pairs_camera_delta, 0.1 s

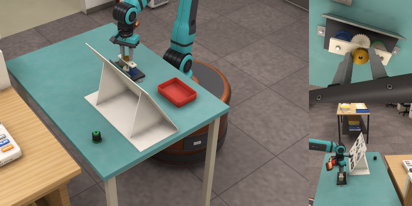R -127 -212 2013, 0 77 64, -92 -25 31, 29. Base. Camera 2012, -1 -77 -64

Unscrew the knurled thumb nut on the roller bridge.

position x=+0 y=+0 z=+0 rotation rx=-0.4 ry=-3.2 rz=-3.1 grip=-7
